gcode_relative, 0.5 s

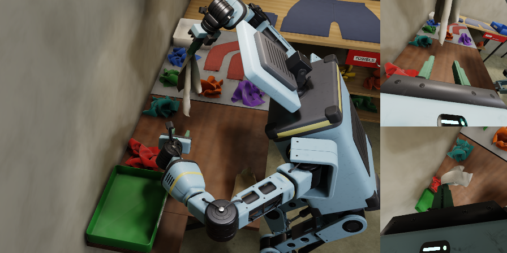R 525 -147 414, 47 0 -88, -62 -71 -34, 2. L 520 68 191, 0 -95 -32, -100 0 -1, 45. Base. Camera 260 1348 1387, 13 -74 -67, -98 -20 3

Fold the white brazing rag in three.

T1 G91 G1 X-1.6 Y0.3 Z0.1 A-0.1 B0.0 C6.3 S0.0
T2 G91 G1 X9.3 Y-15.7 Z0.7 A-2.9 B0.1 C-0.9 S45.1
